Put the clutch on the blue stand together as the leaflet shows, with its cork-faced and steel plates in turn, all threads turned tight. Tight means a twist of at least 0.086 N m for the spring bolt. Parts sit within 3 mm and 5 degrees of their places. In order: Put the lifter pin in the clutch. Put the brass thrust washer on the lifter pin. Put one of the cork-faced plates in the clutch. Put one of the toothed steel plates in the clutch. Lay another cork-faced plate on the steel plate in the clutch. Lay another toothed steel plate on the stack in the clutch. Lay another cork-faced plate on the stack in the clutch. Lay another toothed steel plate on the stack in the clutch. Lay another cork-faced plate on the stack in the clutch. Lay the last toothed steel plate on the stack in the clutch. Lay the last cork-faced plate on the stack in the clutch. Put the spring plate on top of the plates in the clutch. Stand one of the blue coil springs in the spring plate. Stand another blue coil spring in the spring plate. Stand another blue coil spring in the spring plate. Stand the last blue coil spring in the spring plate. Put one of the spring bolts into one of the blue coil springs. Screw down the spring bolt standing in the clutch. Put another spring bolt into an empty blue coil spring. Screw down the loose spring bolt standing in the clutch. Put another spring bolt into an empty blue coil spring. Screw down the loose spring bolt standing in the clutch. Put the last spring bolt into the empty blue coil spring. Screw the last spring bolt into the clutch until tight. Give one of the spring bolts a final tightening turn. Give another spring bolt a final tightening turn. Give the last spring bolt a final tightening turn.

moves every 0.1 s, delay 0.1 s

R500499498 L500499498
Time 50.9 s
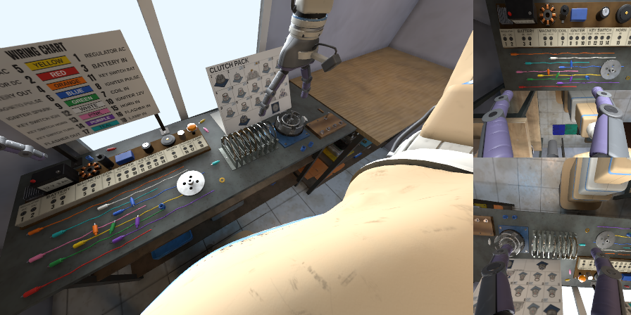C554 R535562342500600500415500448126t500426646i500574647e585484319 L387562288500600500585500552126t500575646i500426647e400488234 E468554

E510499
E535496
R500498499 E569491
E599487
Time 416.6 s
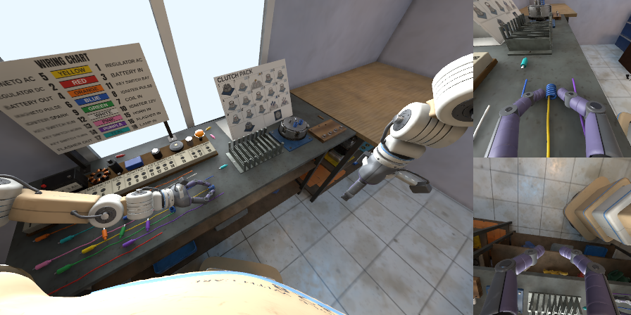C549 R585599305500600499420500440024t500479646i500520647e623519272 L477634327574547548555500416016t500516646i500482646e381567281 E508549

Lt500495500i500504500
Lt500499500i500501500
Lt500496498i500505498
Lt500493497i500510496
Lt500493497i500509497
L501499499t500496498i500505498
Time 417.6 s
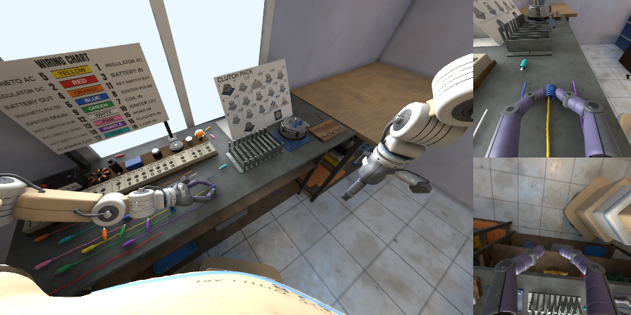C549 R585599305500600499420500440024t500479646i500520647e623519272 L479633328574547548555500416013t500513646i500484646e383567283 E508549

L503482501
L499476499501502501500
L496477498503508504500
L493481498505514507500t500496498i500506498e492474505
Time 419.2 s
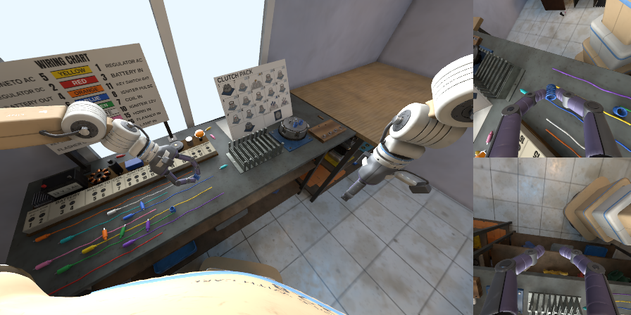C549 R585599305500600499420500440024t500479646i500520647e623519272 L466610326560580496447536423012t500513646i500484646e385533295 E508549

L492492497509526515500
L492492497510527514500
L492491497510527515500
L491492496509526515500
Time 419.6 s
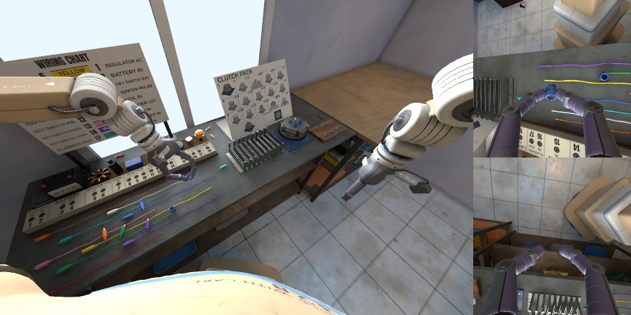C549 R584599305500600499420500440024t500479646i500520647e623519272 L461607325539591490416531455012t500513646i500484646e393524301 E508549

L491492496509526515500t500493498i500511496e528475511
L492492496509526514500t500493497i500512495
L492492496510525514500t500494497i500510496
L492493496509523513500t500496499i500506498
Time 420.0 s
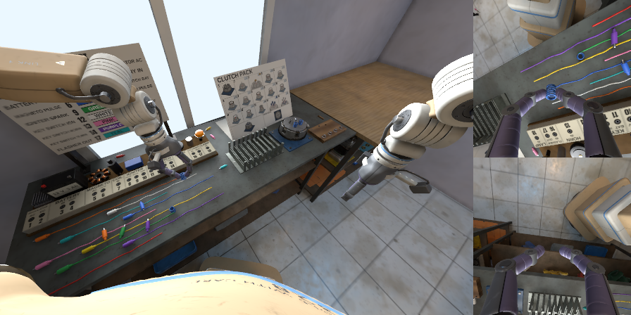C549 R584599305500600499420500440024t500479646i500520647e623519272 L457604324515599492401515494012t500513646i500485646e403515304 E508549

L493494497507519511500t500497499i500505499
L495495497505514508500
hold
Li500505498
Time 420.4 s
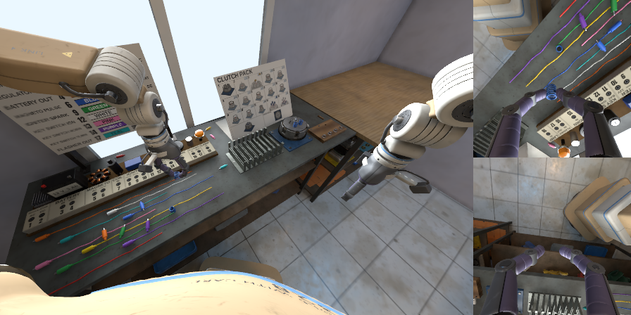C549 R584599305500600499420500440024t500479646i500520647e623519272 L454603323500600500402500520013t500514646i500484646e408511305 E508549

L499499499500500500500
hold
R500498499
R500494499e499496501 L500494499e499504503
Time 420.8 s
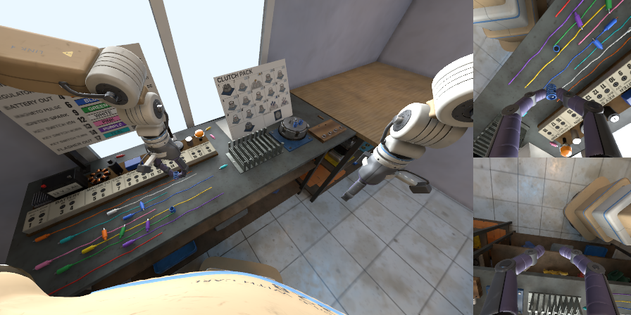C549 R584599305500600499420500440024t500479646i500520647e623519272 L454603323500600500402500520013t500514646i500484646e408511305 E508549

R499486499e499489501 L500486499e497505504
R499478499e498482501 L500479499e496502504
R500474498e498478500 L500474498e498499504
R500473498e498476500 L500473498e499495503
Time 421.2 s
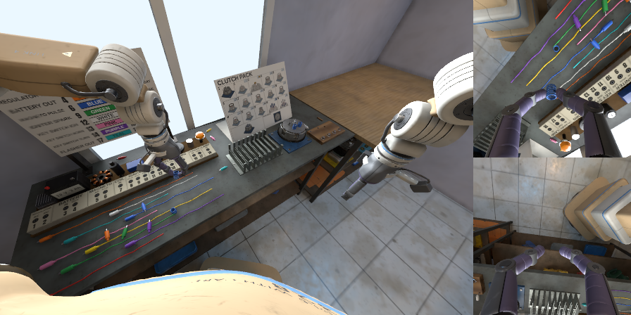C549 R584598306500600500420500440024t500479646i500520647e623517272 L454601323500600500402500520013t500514646i500484646e406516306 E508549

R499477499e498479501 L500477499e501491503
R499480499e498481502 L499480499e502487502
R500479499e499480501 L499479499e502482501
R500481499e499481501 L500482498e502481501
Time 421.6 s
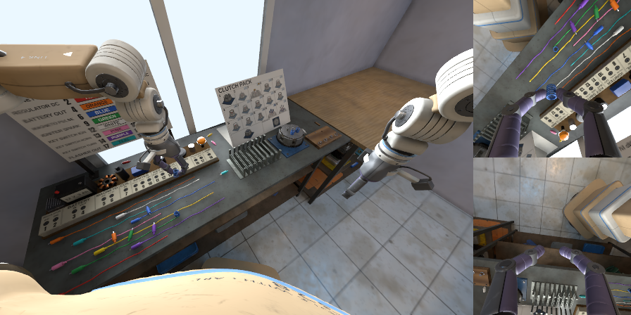C549 R585598306500600499420500440024t500479646i500520647e623517272 L454601324500600500402500520013t500514646i500484646e405520307 E508549

R500488498e499487502 L500489498e503487501
hold
hold
hold
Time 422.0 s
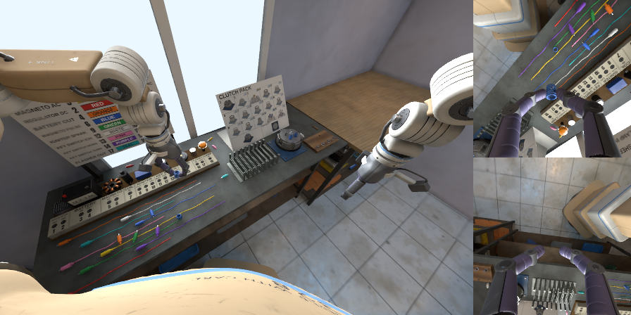C549 R585600306500600499420500440024t500479646i500520647e623519273 L454603324500600500402500520013t500514646i500484646e406522308 E508549

R499498499
hold
B501498500
B504493499
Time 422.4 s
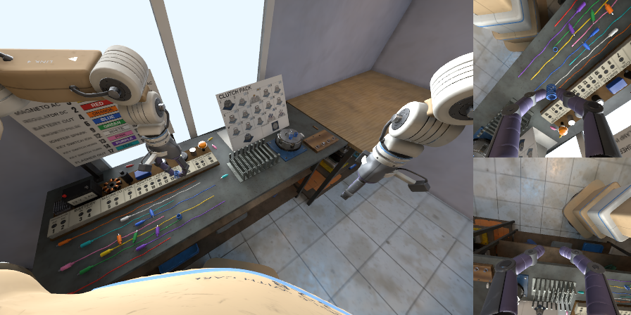C549 R585599306500600500420500440024t500479646i500520647e623519273 L454603324500600500402500520013t500514646i500484646e406522308 E508549

B509485499
B514476499
B518468498
B522462497
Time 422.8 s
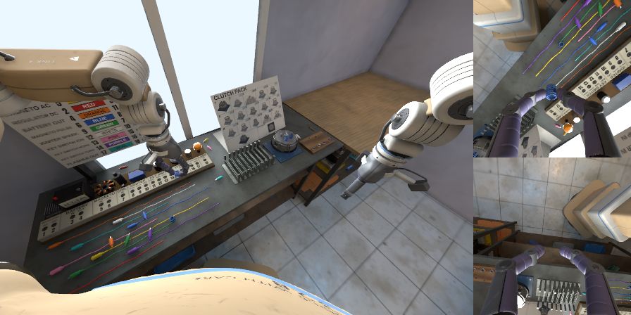C549 R585600306500600499420500440024t500479646i500520647e624519273 L454603324500600500402500520013t500514646i500484646e407522308 E508549

B526455496
B529449496
B531446496
B533443496
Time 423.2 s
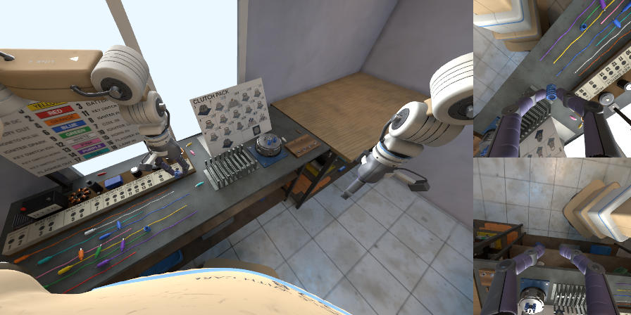C549 R585600306500600499420500440024t500479646i500520647e623519273 L454603324500600500402500520013t500514646i500484646e406522308 E508549

B535439496
B535439496
B536439495
B535440495
